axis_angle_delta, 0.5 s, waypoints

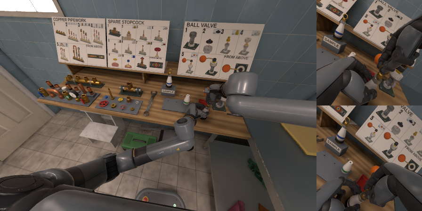R 548 -197 134, 6 0 -100, 100 -6 6, 0, tips 15 39 122, 24 53 124, 6 50 123, -13 41 58. L 543 -194 71, 36 -85 -39, -92 -39 0, 21, tips 17 -27 123, 25 -63 125, 6 -66 124, -13 -42 57. Camera 128 10 515, 68 9 -73, 13 -99 0

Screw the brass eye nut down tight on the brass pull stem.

right position: 0.4 -0.3 0.2; rotation: -0.02 -0.02 -1.00 57.6; thumb: 0.6 2.4 -1.1; index: -0.1 -1.6 -0.7; middle: 0.0 -1.0 -0.6; ring: 0.0 0.0 0.0
left position: 0.1 0.1 -0.4; rotation: 0.49 0.83 0.27 0.4; gripper: 0.6; thumb: 0.3 -2.9 -1.1; index: -0.1 1.6 -0.6; middle: 0.0 1.4 -0.6; ring: 0.0 0.1 0.1
